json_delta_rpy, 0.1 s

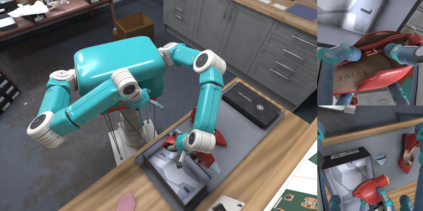R 312 35 298, -12 33 -94, 57 79 20, 126, tips 0 -73 123, 73 0 123, 0 73 123, -73 0 123. L 473 119 183, -43 -11 -90, 3 -99 11, 44, tips 0 32 121, 24 0 122, 0 -25 123, -44 0 123. Base. Camera 760 -87 925, -56 22 -80, 37 93 0

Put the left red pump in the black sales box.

{"left": {"position": {"x": -5.2, "y": -14.9, "z": -5.9}, "rotation": {"roll": 4.2, "pitch": -0.6, "yaw": -1.6}, "grip": 0.23}}
